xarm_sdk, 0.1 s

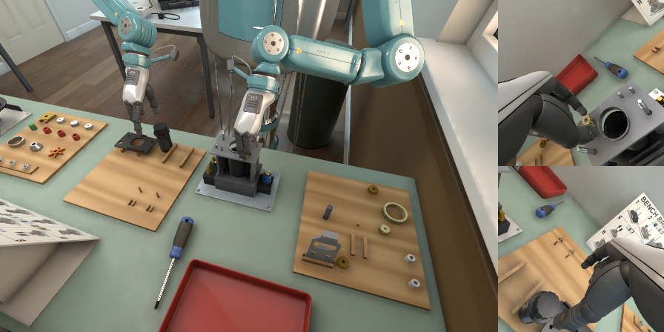R 440 -139 144, 0 0 -100, 95 31 0, 57, tips 15 -2 124, 15 96 125, 6 44 74. L 425 171 166, 0 0 -100, -97 -23 0, 11, tips 15 -28 124, 16 -65 125, 6 -43 72. Base. Camera 785 376 567, -59 -33 -74, -49 87 1
right.set_servo_cartesian([440.2, -139.4, 143.6, 180.0, 0.2, 108.3])
right.set_gripper_position(508)
right.move_thumb(15.4, -2.4, 124.2)
right.move_index(15.0, 96.2, 125.3)
right.move_middle(6.1, 43.6, 74.2)
left.set_servo_cartesian([424.6, 171.2, 165.7, -180.0, -0.1, -76.8])
left.set_gripper_position(97)
left.move_thumb(15.3, -28.4, 124.1)
left.move_index(15.5, -65.3, 125.4)
left.move_middle(6.4, -43.4, 72.5)
base.move(0.0, 0.0, 0.0)

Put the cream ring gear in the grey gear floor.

right.move_thumb(15.9, -2.7, 124.8)
right.move_index(15.0, 96.6, 125.1)
right.move_middle(6.2, 43.7, 73.8)
left.set_servo_cartesian([424.7, 171.2, 174.2, -180.0, -0.1, -76.8])
left.set_gripper_position(100)
left.move_thumb(15.4, -27.5, 124.3)
left.move_index(14.6, -65.3, 125.8)
left.move_middle(6.4, -43.5, 74.0)
